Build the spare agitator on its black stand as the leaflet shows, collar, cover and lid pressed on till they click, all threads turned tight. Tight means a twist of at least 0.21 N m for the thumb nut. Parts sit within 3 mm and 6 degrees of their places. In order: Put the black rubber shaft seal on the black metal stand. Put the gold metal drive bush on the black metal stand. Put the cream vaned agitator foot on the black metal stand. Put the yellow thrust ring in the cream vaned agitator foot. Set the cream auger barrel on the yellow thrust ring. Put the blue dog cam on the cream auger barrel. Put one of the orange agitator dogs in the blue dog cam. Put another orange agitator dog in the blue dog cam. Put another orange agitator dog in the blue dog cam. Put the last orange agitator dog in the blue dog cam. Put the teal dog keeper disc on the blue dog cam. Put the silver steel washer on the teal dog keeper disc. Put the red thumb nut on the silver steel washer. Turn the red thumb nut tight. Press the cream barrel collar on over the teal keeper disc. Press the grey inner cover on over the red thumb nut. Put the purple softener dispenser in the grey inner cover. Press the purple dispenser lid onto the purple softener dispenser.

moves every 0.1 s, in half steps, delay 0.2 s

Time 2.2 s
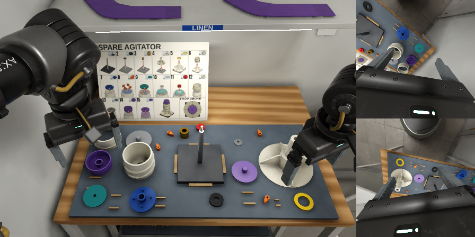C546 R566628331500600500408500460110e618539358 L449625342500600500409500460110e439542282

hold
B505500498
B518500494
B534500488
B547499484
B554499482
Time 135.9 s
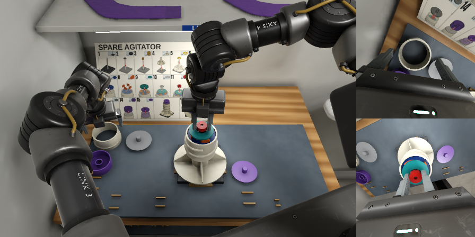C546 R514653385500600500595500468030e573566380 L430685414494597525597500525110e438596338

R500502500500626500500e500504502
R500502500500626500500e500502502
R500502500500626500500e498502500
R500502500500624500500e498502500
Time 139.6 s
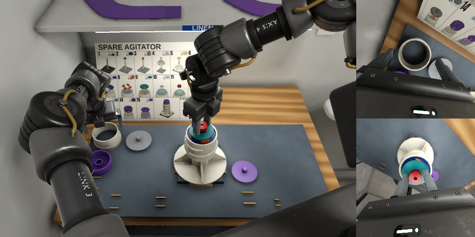C546 R514654385500600500559500581038e569553371 L430685414494597525597500525110e438596338

R500500500500376500500e500500500
R502500500500376500500e502500500
R500498500500376500500e500498500
R500500500500376500500e500498498
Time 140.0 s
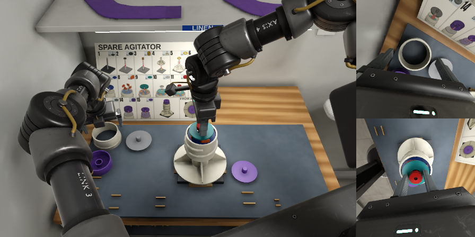C546 R513654385500600500478500598038e569553371 L430685414494597525597500525110e438596338

R500500500500382500500e500502502
R500500500500390500500
R500498500500406500500
R500500498500426500500
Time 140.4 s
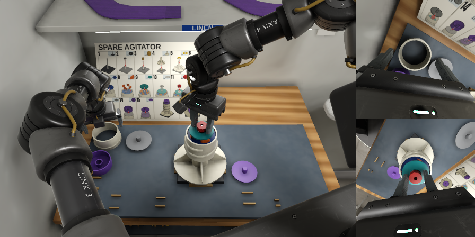C546 R514654385500600500413500549038e569553371 L430685414494597525597500525110e438596338

R500500498500456500500
R500500498500482500480
hold
hold
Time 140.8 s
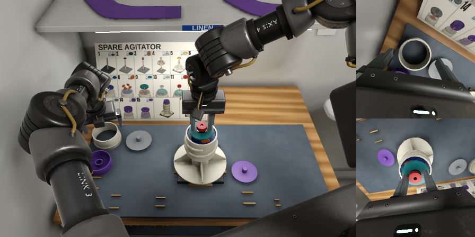C546 R513654385500600500400500497038e568551369 L430685414494597525597500525110e438596338

hold
hold
hold
R500500502500536500500
R500500502500572500500
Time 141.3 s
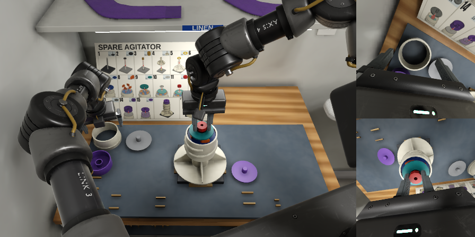C546 R514654385500600500400500497029e568551369 L430685414494597525597500525110e438596338

R500500502500604500500
R500500500500616500500
R500500500500624500500
R500500500500624500500
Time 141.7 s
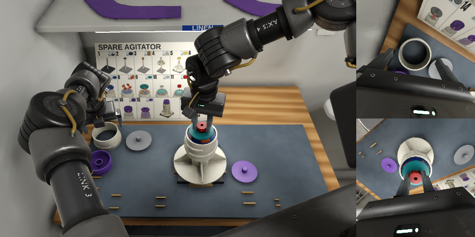C546 R514654385500600500407500536029e569553371 L430685414494597525597500525110e438596338

R500500500500624500500
R500500500500624500500
R500500500500624500500
R500500500500624500500
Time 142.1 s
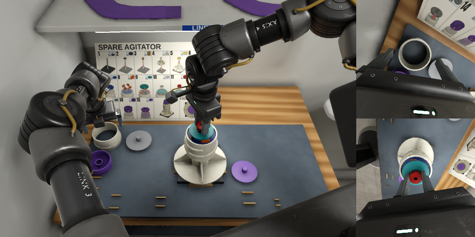C546 R513654385500600500466500594029e571559375 L430685414494597525597500525110e438596338

R500500500500624500500
R500500500500626500500e505522513
R500500498500626500500e503508505
R500500498500626500500e502504502
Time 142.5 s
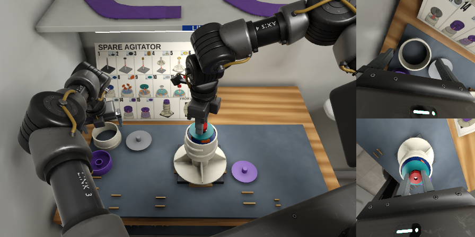C546 R513654385500600500548500587029e572565379 L430685414494597525597500525110e438596338

R500500498500622500500e500496498
R500500498500624500500
R500500498502624500500e500498498
R500500498500626500500
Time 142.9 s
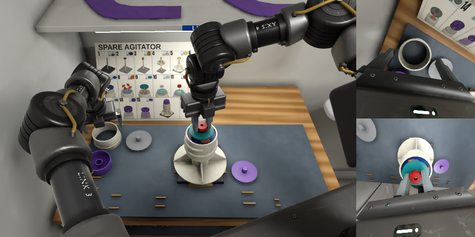C546 R514654385500600500599500510029e573566380 L430685414494597525597500525110e438596338

R498500498500624500500e498496498
R498500498500624500500
R498500498500624500500e496494497
R498500500500624500500e498496498
